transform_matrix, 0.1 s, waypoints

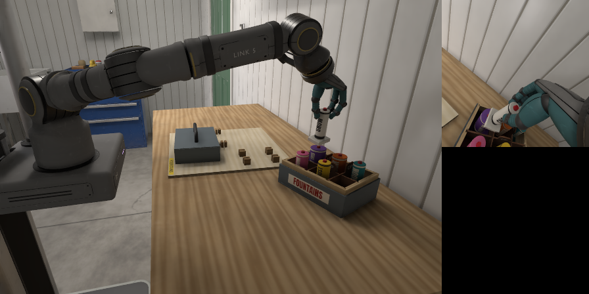R 680 -144 196, 5 22 -97, 100 4 6, 18, tips 14 22 105, 18 53 106, 4 54 105. Base. Camera 304 -688 370, 20 90 -39, 97 -23 -1
matrix: -0.048 0.997 0.053 0.680 0.975 0.036 0.221 -0.144 0.218 0.062 -0.974 0.196; gripper: 0.018; thumb: 0.014 0.022 0.105; index: 0.018 0.053 0.106; middle: 0.004 0.054 0.105
base: 0.000 0.000 0.000

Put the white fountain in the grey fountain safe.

matrix: -0.049 0.997 0.053 0.680 0.975 0.036 0.220 -0.144 0.218 0.062 -0.974 0.197; gripper: 0.004; thumb: 0.014 0.030 0.103; index: 0.018 0.048 0.104; middle: 0.004 0.052 0.105
base: 0.000 -0.051 0.000
